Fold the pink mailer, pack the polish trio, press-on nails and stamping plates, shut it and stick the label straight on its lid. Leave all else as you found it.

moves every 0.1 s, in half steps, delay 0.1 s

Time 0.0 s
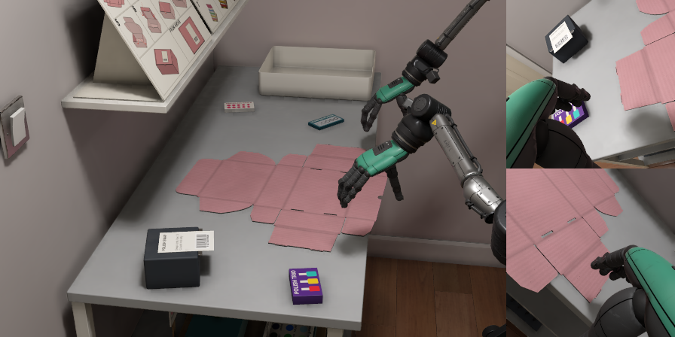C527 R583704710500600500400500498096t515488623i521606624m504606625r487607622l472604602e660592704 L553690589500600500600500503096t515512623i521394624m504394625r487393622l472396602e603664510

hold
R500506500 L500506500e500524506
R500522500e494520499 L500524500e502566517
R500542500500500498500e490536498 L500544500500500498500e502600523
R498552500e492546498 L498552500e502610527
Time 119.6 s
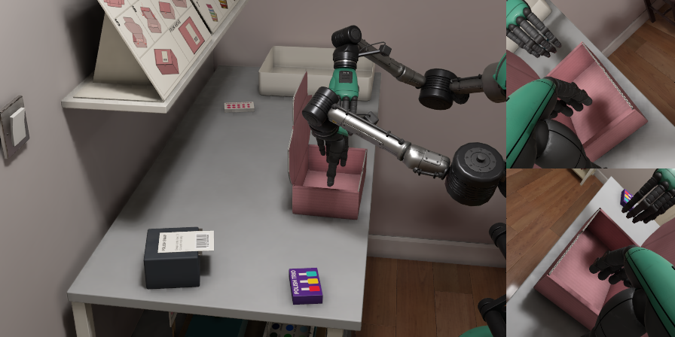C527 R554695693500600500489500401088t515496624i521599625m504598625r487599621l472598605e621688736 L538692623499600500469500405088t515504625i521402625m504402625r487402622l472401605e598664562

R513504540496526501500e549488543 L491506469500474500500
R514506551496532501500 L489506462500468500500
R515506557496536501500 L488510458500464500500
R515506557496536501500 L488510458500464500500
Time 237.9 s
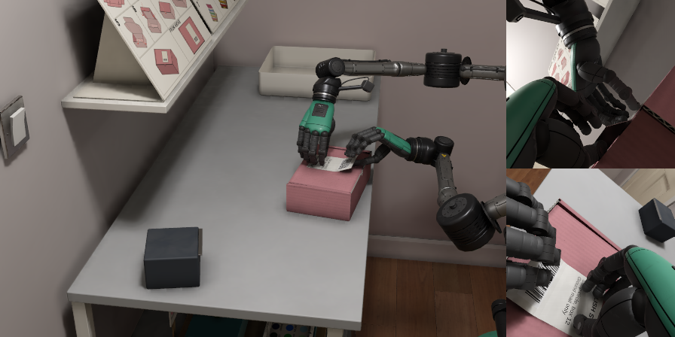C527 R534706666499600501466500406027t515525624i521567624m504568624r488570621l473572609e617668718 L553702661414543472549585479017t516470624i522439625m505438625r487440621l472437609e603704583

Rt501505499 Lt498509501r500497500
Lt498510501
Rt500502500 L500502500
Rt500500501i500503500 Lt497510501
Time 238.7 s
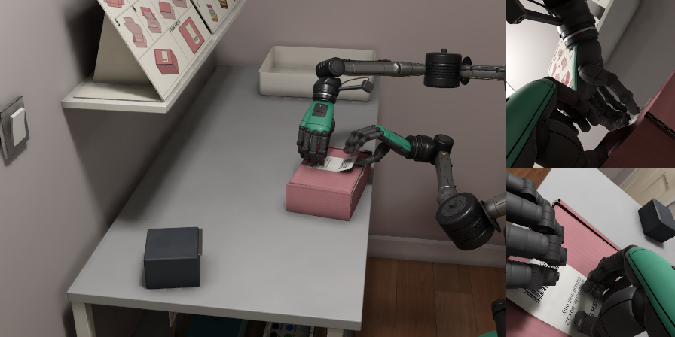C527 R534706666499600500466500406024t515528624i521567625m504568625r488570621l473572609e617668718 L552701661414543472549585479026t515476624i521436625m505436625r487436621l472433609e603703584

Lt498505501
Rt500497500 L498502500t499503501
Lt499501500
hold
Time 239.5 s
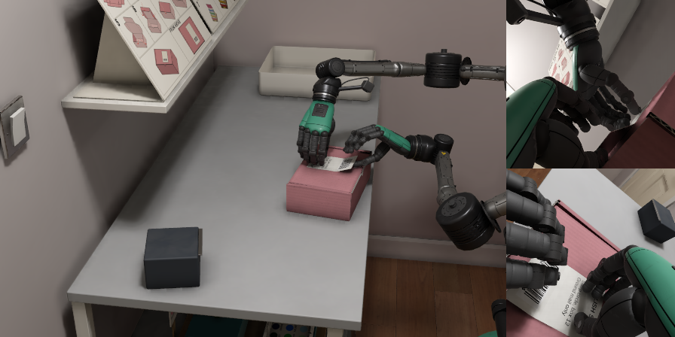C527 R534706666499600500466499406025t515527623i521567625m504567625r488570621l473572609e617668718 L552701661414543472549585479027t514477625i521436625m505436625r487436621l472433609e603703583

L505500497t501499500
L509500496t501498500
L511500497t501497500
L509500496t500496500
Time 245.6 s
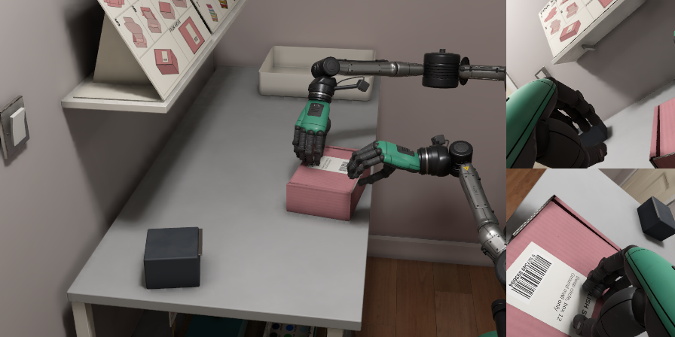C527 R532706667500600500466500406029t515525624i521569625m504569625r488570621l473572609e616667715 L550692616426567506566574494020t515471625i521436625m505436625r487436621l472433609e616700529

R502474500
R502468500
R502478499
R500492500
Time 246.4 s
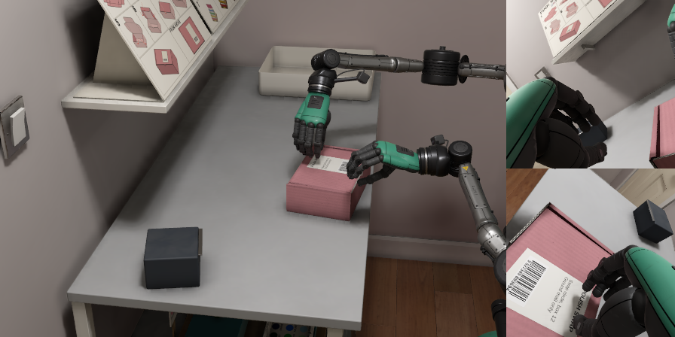C527 R532701667500600500466500406030t515524624i521569626m504570625r488570621l473572609e616665715 L550692616426567506567574494020t515471625i521436625m505436625r487435621l472433609e616700529

R532488530497510503500t500486500i500514500m500513500r500513500l500510500 L483492484497512489500t500513500i500487501m500486500r500486500l500486500
R553478550495516503500t500483500i500517500m500517500r500515500l500514500e558502582 L474484473496518484500t500517500i500483500m500484500r500484500l500485500
R569472562493522504500t500487500r500513500e579498596 L467480467497524481500m500488500r500488500l501490500
R576470566491524504500 L465478467495526478500
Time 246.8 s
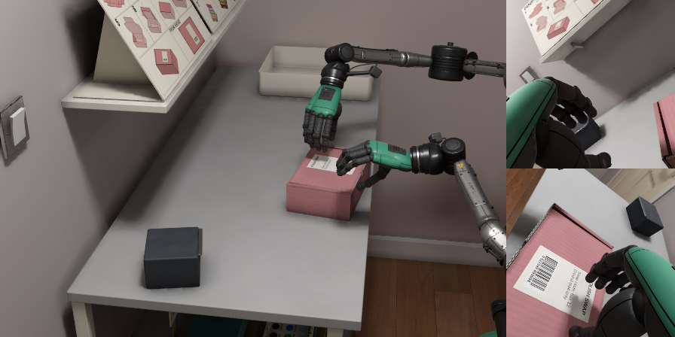C527 R540698675497600497458497409061t515509625i521585626m504585625r488585622l472587610e623666726 L545690612433573512572568485051t515486625i521420625m504420625r487420621l472418609e617695523

R578468569491522504500r500503500l500503499 L469480468497524481500i500498500l500497500
R576470568491522502500 L477486476498516485500
R572472565491522502500 L487492486500508492500
R559476554493518502500 L495496495
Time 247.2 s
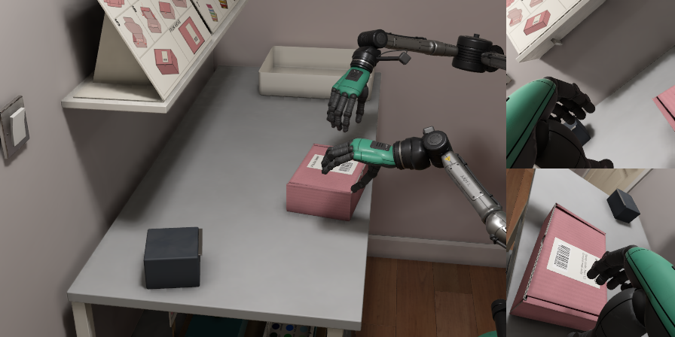C527 R556691689493599492443489419069t515504624i521589626m504589625r488590621l473591609e644666744 L540687606445582519577558473060t515491625i521416625m504416625r487416621l472413609e620683515

R542482537496512501500
R522492518498506500500 L500500500
R507498506
hold
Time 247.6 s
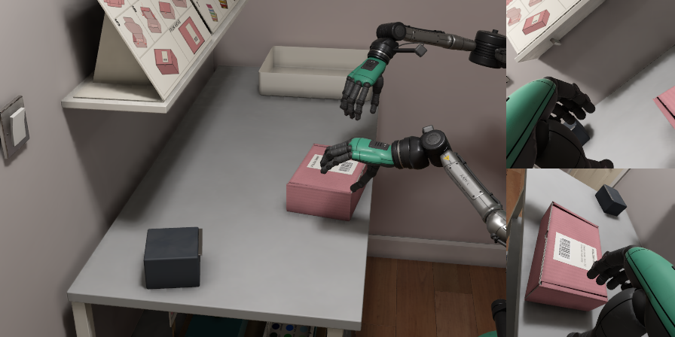C527 R564688695491599489437486424070t515504624i521589626m504589625r488590621l473591609e657664750 L540686606446582519577558473060t515491625i521416625m504416625r487416621l472413609e620683514

hold
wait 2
L502498500
L502498499
hold
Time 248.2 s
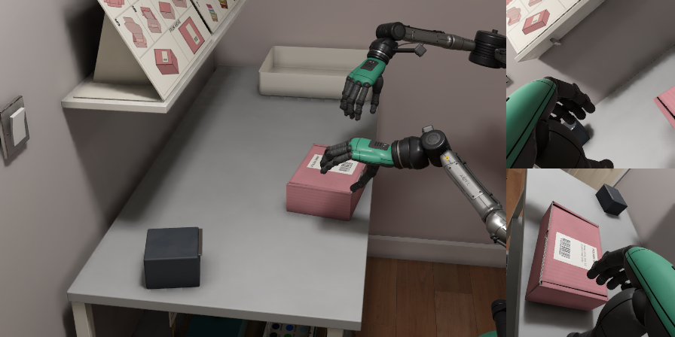C527 R564688695491599489437486424070t515504624i521589626m504589625r488590621l473591609e657664750 L540686606446582519577558473060t515491625i521416625m504416625r487416621l472413609e620683514

L502500500
hold
hold
hold
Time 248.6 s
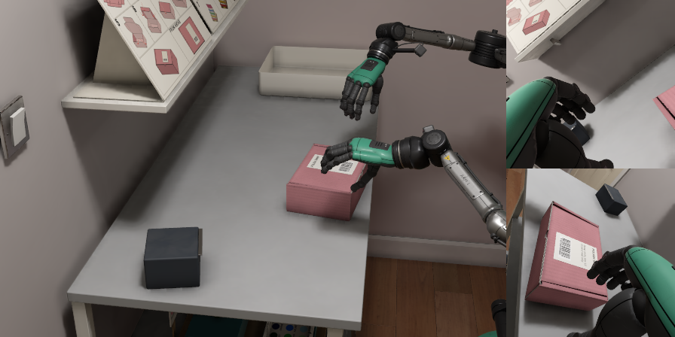C527 R564688695491599489437486424070t515504624i521589626m504589625r488590621l473591609e657664750 L540686606446582519577558473060t515491625i521416625m504416625r487416621l472413609e620683514

hold
hold
hold
hold
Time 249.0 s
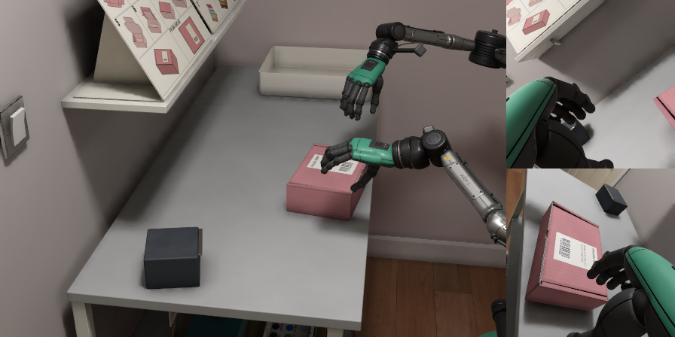C527 R564688695491599489437486424070t515504624i521589626m504589625r488590621l473591609e657664750 L540686606446582519577558473060t515491625i521416625m504416625r487416621l472413609e620683514

done
